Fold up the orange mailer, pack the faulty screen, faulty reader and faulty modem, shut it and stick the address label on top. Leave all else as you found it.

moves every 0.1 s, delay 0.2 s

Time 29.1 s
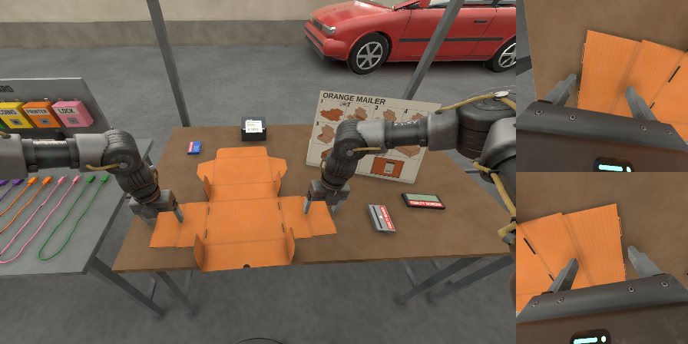C544 R551650354495600499600505508090e600549329 L425651344505600501600495508089e381551309

R496503500 L504503500
R495501499 L506502500
R495499499 L506499500500500499500
R496496500500500501500 L505495500
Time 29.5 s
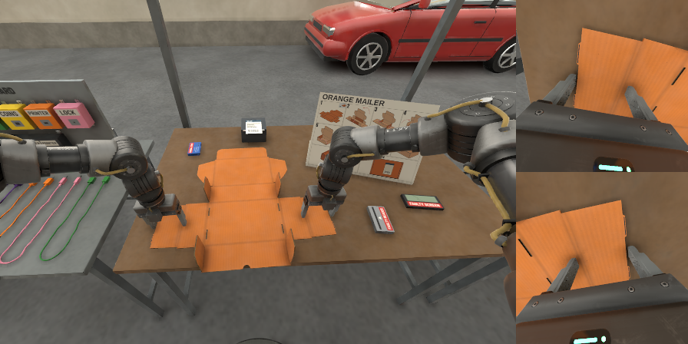C544 R550654354495600499600505508091e598551330 L425654344504600500600496508090e383553310

R497489500 L505489501
R496483499 L506483500
R493479498 L508480500
R489479499 L510479501
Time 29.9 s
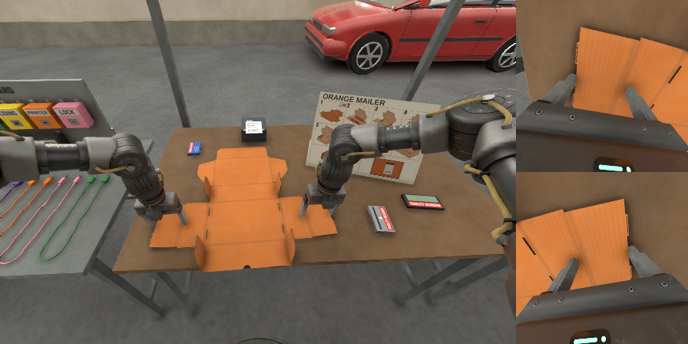C545 R550650354496600499600504508091e598548329 L426650344504600500600496508090e383551309

R487480500 L512480501
R487484499 L513483501
R490490499 L510490501
R494496500
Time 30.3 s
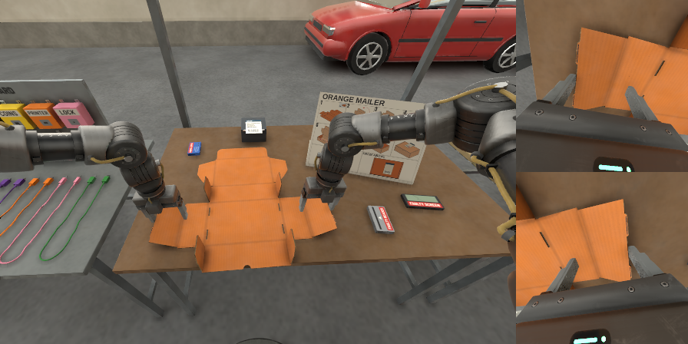C544 R546642353496600500600504508091e597544329 L429642344504600500600496508090e384546310

hold
hold
R505512501 L495511500
R513523501 L488522499
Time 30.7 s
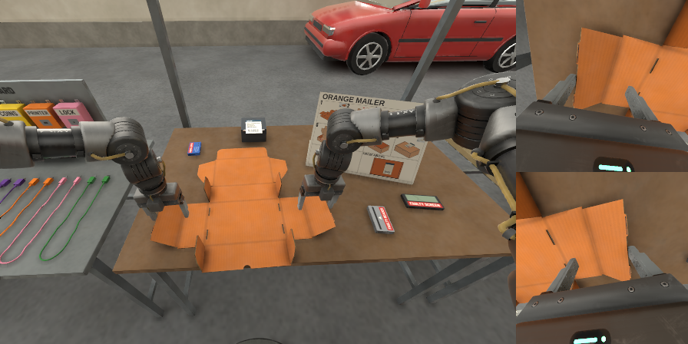C544 R546641353496600499600504508091e596543329 L430641344504600500600496508090e385546310

R513530501 L488529499
R508527501 L493528499
R501517500 L499517499
R496506499 L504506500
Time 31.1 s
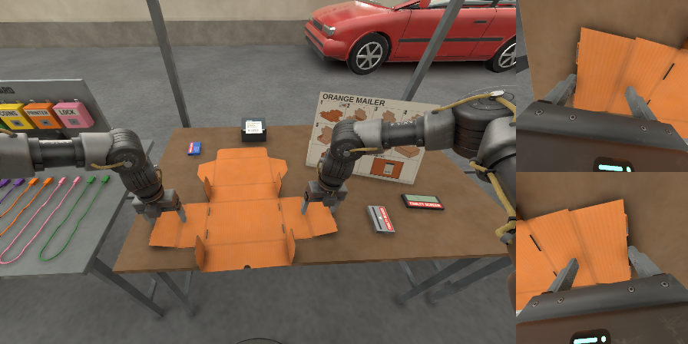C545 R550650353495600499599505509090e599548329 L426650344505600500600495508089e382551309

R493497499 L506497500
R493492499 L507492500
R488482499 L512481501
R482472498 L519472502
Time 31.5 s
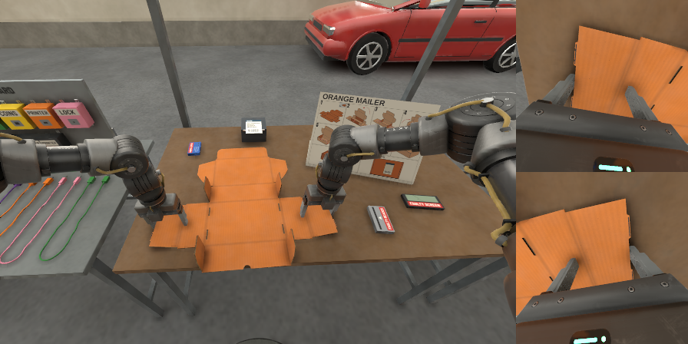C545 R549652354496600499600504508092e598550329 L427652344504600500600496508091e383553309

R473465498 L528465503
R466464497 L535465503
R460468497500499503500e478479505 L540468504500501497500e521480509
R460472497499500504500e479481504 L541472504500500496500e520482508
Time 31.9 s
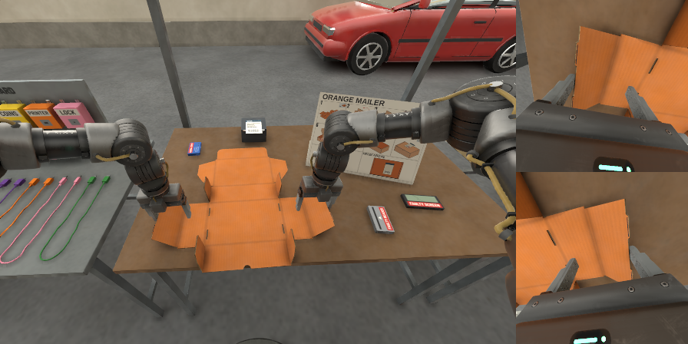C544 R543640353496600500600504508091e595545330 L433640345504600500600496508090e386547311

R461476496499500507500 L539476503501500493500
R463481496499500510500 L536481502501500490500
R467487497499500511500 L532487502501500489500
R470492498499500510500 L530492502501500489500
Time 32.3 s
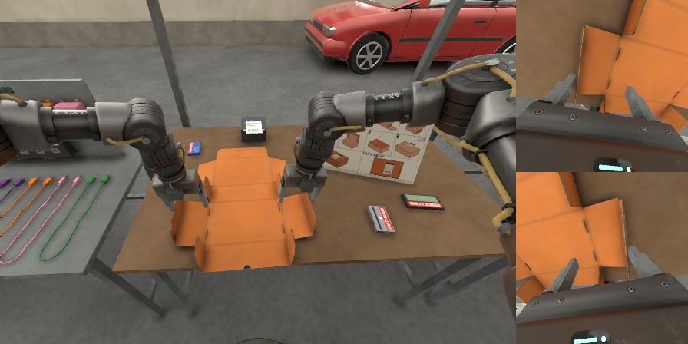C545 R525629352488599499599512508090e587537332 L451629346512599501599488508089e394540314

R475498498499500507500 L526498502
R480501498 L521501502500500497500
R488502498 L513502501
R498501500 L502501500
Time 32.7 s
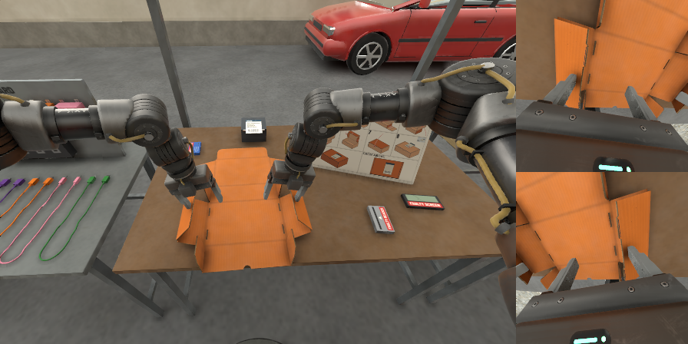C545 R515627351478598498597522508090e585539332 L461627347521598501597479508089e396542316

R519500502501500496500 L481500499500500504500
R539502503501500491500 L460502497499500509500
R558511505501500488500e520493494 L442511495499500512500e481493490
R564517505501502489500e526498492 L436517494499498511460
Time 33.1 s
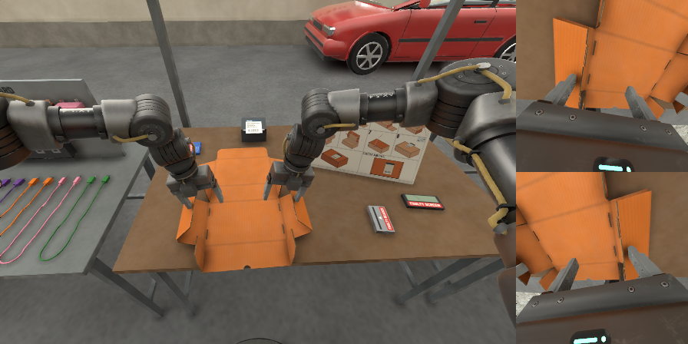C545 R521627351484599499598516508090e586538332 L455627346516599501598484508089e395541315

R546501504499513493500 L455497494498486508460
R518479502498525497496 L485472494499473504460e495474492
R495472501498532499500 L514469486499466502460e508472499
R482480500498534500500 L531485475499465502460e519481506
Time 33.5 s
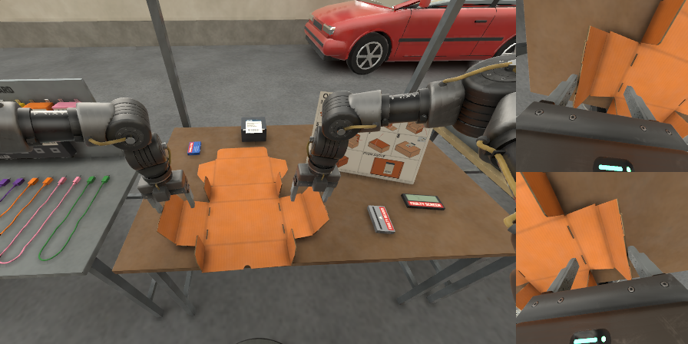C545 R539629353494600499600506496090e594537329 L438628344505600500598495521078e388539311

R471492501497534501500 L540498469498465502460e527489511
R463500504497534501500 L543502468499464501460e532495513
R459503503497534500500e465503509 L544503467499464501472e533501514
R459503502498534500500e462499508 L545504466499464501500e537505515
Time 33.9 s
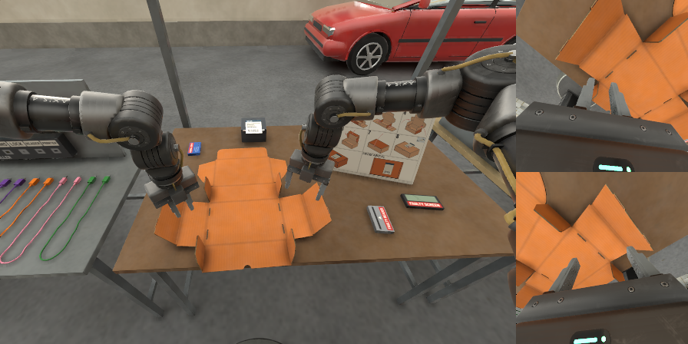C545 R529623354493600499584505446086e587535331 L452623333502600501572498569013e397530314

R461505502498534501500e465503506 L543506466498464501500e543501514
R463508502498533501500 L541509467498465501500e546496511
R466517502497530502500 L536519470499471501500
R468525502497525504500 L531528473500478500500
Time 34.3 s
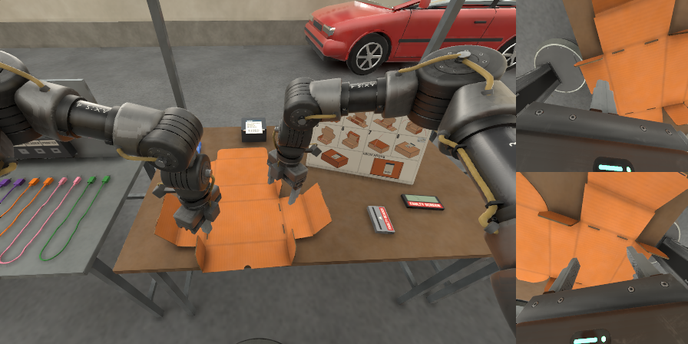C544 R515624355492600499554503416086e576535334 L468625321500600500536500593000e410531319

R473534502497520505500 L524536476499483499500
R476540502498516506500 L520540478499485499500
R481544502498514506500 L518542479500487500500
R483542501498512506500 L518540480500488500500
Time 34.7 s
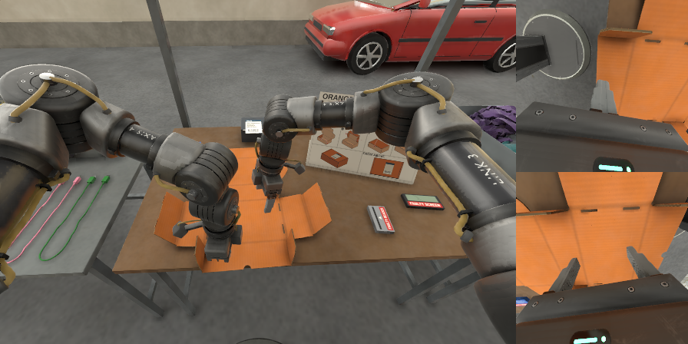C545 R502635355487599498523501403086e566545336 L479637310500600499506501600000e426538322

R490527500499508504500 L511525488
R496510500 L504509495500497500500
Le503497500
hold
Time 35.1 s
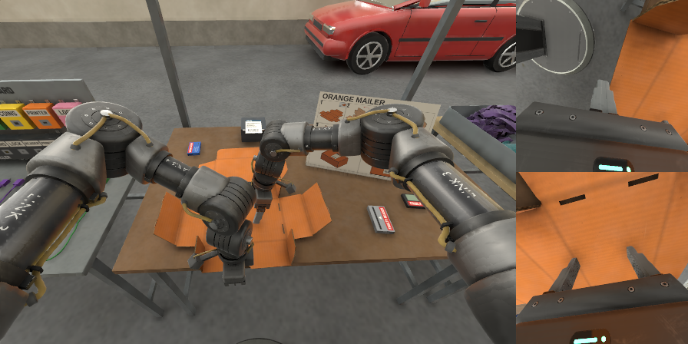C545 R496650356480598498508500400086e563559335 L485650303500600499492501600000e435553324

hold
hold
hold
L499500500
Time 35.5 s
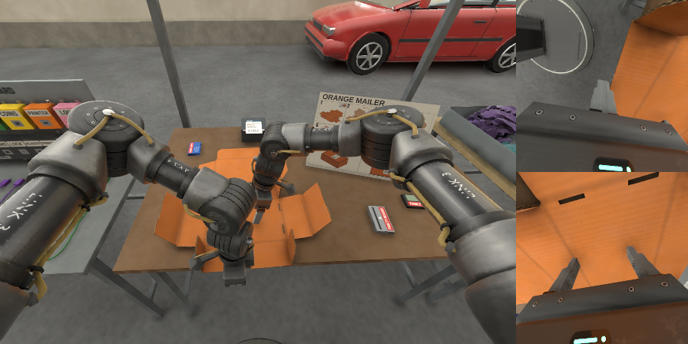C545 R496650356480598498508500400086e563560336 L485650303500600499492501600000e436552324

R500499499
hold
hold
hold
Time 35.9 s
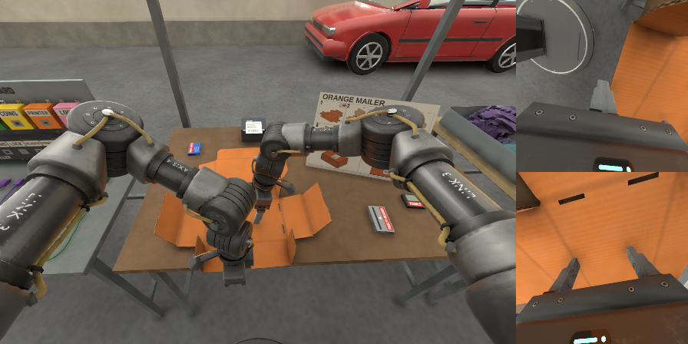C545 R496649356480598498508500400086e563560336 L485650303500600499492501600000e436552324

R501507500500500501500 L502506501
R502514500 L503512503
R502517500 L503513504
R501514500 L501508504
L500504505501500499500
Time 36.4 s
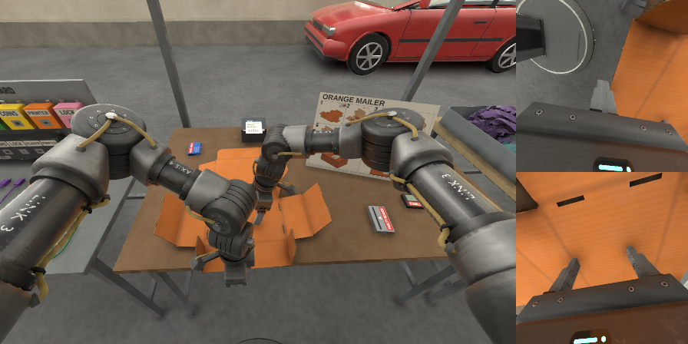C545 R497653356479598498509500400086e564562336 L486653304500600499492501600000e436555324

L499501508
R500511500 L499498508
L500494505
L500489504
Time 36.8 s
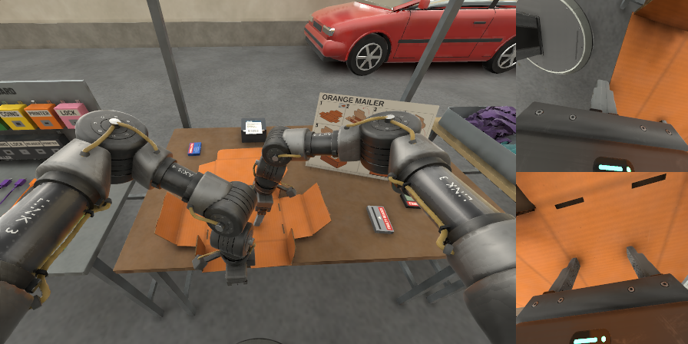C544 R497653356479598498509500400086e564563336 L486655306501600500492500600000e435556325

L500484506
L499481508
L499479510
L499480511
